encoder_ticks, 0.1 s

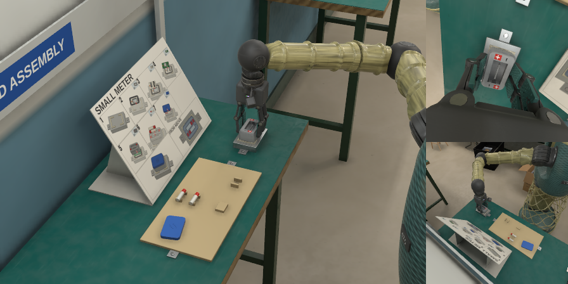R joints 141 105 47 121 83 102 -46, 474 -606 854, 1 -1 -100, 91 -41 1, 48. Torso joints 544. Camera 613 988 1936, -1 -81 -58, -100 3 -1
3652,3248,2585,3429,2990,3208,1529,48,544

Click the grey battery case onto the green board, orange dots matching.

3653,3249,2584,3426,2997,3206,1527,60,544
